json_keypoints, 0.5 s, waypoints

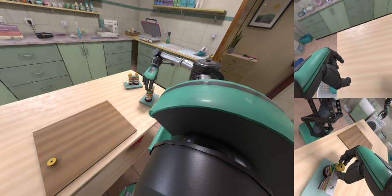R 319 -594 927, 1 1 -100, -5 100 1, 23, tips 15 28 125, 24 66 126, 6 66 125, -10 40 66, -22 39 59. L 550 303 1001, 0 -26 -97, -100 0 0, 31, tips 15 -15 124, 15 -79 125, 6 -44 74, -10 -40 66, -21 -39 60. Base. Head -61 36. Camera 103 -76 1294, 31 -71 -63, -87 -49 12
{"right": {"points": [318.4, -595.1, 1046.7, 320.2, -615.1, 926.4, 317.9, -572.3, 926.9], "thumb": [14.5, 27.8, 124.5], "index": [24.3, 65.6, 125.8], "middle": [5.9, 65.7, 125.0], "ring": [-9.7, 40.1, 66.0], "little": [-21.6, 39.5, 59.2]}, "left": {"points": [549.4, 333.6, 1116.6, 524.1, 302.8, 1000.6, 575.0, 302.8, 1000.6], "thumb": [14.7, -15.2, 124.1], "index": [15.3, -78.5, 125.0], "middle": [6.3, -43.5, 74.3], "ring": [-9.6, -40.4, 65.5], "little": [-21.2, -39.3, 59.5]}, "base": [0.0, 0.0, 0.000], "head": [-1.063, 0.624]}

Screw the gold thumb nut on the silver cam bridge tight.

{"right": {"points": [318.6, -594.3, 1044.8, 309.8, -603.0, 924.8, 326.1, -586.2, 924.7], "thumb": [16.5, 47.4, 118.2], "index": [22.6, 53.3, 122.5], "middle": [6.0, 56.9, 122.1], "ring": [-9.7, 40.1, 60.7], "little": [-20.4, 39.5, 55.8]}, "left": {"points": [549.4, 333.6, 1116.5, 524.0, 302.7, 1000.5, 575.2, 302.8, 1000.6], "middle": [6.3, -43.5, 74.4], "ring": [-9.6, -40.5, 65.6], "little": [-21.2, -39.5, 59.3]}, "base": [0.0, -0.2, 0.000], "head": [-1.060, 0.623]}
